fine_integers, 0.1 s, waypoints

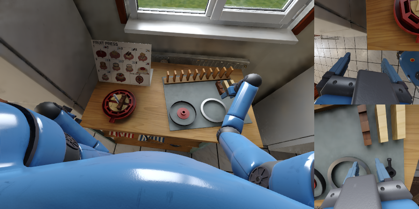R 593 -413 81, 20 5 -98, 22 -98 0, 50. L 287 510 169, 23 33 -91, -21 -90 -38, 94. Base. Camera 95 5 785, 47 6 -88, 12 -99 0
59270,-41279,8077,-30829,-3370,-3244,5009,28677,50964,16913,-27347,3598,-2656,9400,0,0,0

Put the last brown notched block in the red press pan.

59279,-41088,8199,-30822,-3246,-3247,5008,28705,51140,16824,-27369,3597,-2661,9400,-3,85,8
